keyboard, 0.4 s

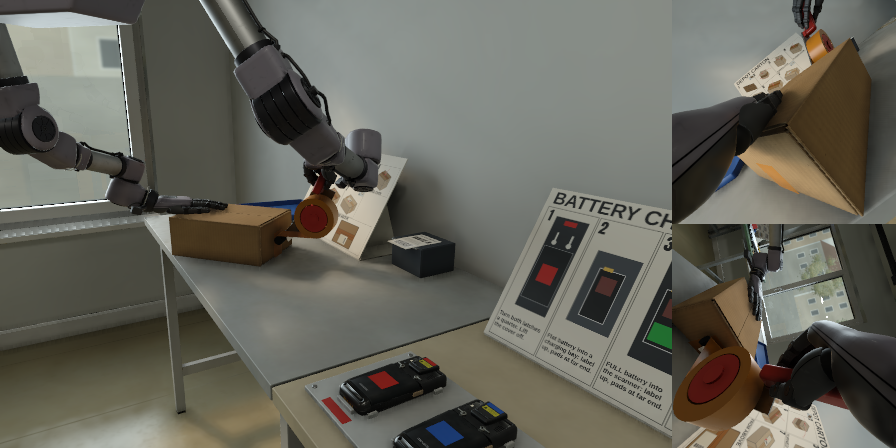R -44 222 1220, -4 70 71, -88 -36 31, 17, tips 15 25 124, 21 56 125, 5 57 123, -11 52 118, -26 39 102. L -397 383 1318, 43 89 17, -83 46 -32, 28, tips 51 -105 74, 30 -143 97, 5 -154 101, -20 -145 97, -44 -122 85. Base. Camera 434, 0 26 96, 100 -1 0

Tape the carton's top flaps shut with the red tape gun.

R> a1 w1 x15 middle 0 1 1 L> x2 middle 0 1 1
